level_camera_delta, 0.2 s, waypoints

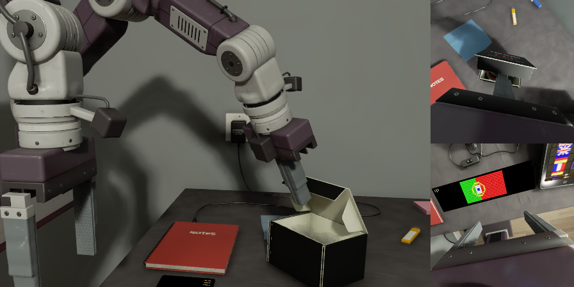R -179 221 434, 0 100 0, -18 0 -98, 110. L 145 209 660, 38 89 23, 53 0 -85, 0. Camera 1096, 0 18 98, 100 1 0

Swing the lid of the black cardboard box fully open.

R500500500500500500500 L530487519501500499500
